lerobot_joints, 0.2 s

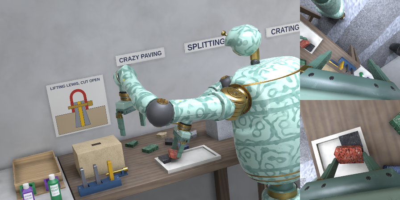R joints 87 10 -101 90 -138 70 13, 506 61 848, 29 28 -92, 82 -57 8, 73. L joints 130 76 -101 106 154 -136 82, 416 422 1108, 0 0 -100, 0 100 0, 110. Torso joints 299. Base. Camera -686 1527 1608, 65 -72 -25, -76 -64 -14
{"right_j1.pos": 87.0, "right_j2.pos": 10.2, "right_j3.pos": -101.0, "right_j4.pos": 89.9, "right_j5.pos": -137.7, "right_j6.pos": 69.8, "right_j7.pos": 13.1, "right_grip.pos": 67, "left_j1.pos": 130.3, "left_j2.pos": 76.0, "left_j3.pos": -101.2, "left_j4.pos": 105.6, "left_j5.pos": 153.6, "left_j6.pos": -135.7, "left_j7.pos": 81.6, "left_grip.pos": 100, "t1.pos": 299.3, "forward.pos": 0.0, "left.pos": 0.0, "turn_left.pos": 0.0}

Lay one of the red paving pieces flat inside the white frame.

{"right_j1.pos": 90.7, "right_j2.pos": 6.3, "right_j3.pos": -101.7, "right_j4.pos": 82.7, "right_j5.pos": -126.9, "right_j6.pos": 76.4, "right_j7.pos": 2.5, "right_grip.pos": 58, "left_j1.pos": 130.3, "left_j2.pos": 76.1, "left_j3.pos": -101.2, "left_j4.pos": 105.7, "left_j5.pos": 153.6, "left_j6.pos": -135.7, "left_j7.pos": 81.6, "left_grip.pos": 100, "t1.pos": 299.4, "forward.pos": -0.1, "left.pos": 0.0, "turn_left.pos": 0.0}
